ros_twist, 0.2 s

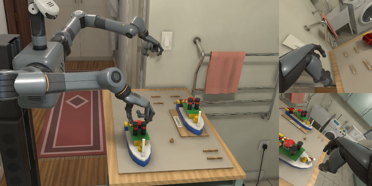R 500 -308 1104, 5 2 -100, 99 14 5, 45, tips 17 17 124, 26 78 125, 6 78 125, -13 40 66. L 601 418 1132, 0 0 -100, -94 -34 0, 32, tips 17 -13 109, 27 -79 110, 6 -44 74, -13 -40 67. Base. Camera 450 -1354 1711, 4 90 -42, 100 -3 4

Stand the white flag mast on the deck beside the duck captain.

right_twist: {linear: {x: -0.034, y: -0.022, z: 0.127}, angular: {x: 0.00, y: 0.00, z: 0.00}}
right_gripper: {position: 0.060}
right_thumb: {thumb_x: 0.000, thumb_y: -0.007, thumb_z: 0.000}
right_index: {index_x: 0.000, index_y: 0.000, index_z: 0.000}
right_middle: {middle_x: 0.000, middle_y: 0.008, middle_z: 0.000}
right_ring: {ring_x: 0.000, ring_y: 0.000, ring_z: 0.000}
left_twist: {linear: {x: 0.000, y: 0.000, z: 0.000}, angular: {x: 0.00, y: 0.00, z: 0.00}}
left_gripper: {position: 0.032}
left_thumb: {thumb_x: 0.000, thumb_y: 0.000, thumb_z: 0.000}
left_index: {index_x: 0.000, index_y: 0.000, index_z: 0.000}
left_middle: {middle_x: 0.000, middle_y: 0.000, middle_z: 0.000}
left_ring: {ring_x: 0.000, ring_y: 0.000, ring_z: 0.000}
cmd_vel: {linear: {x: 0.000, y: 0.000}, angular: {z: 0.00}}
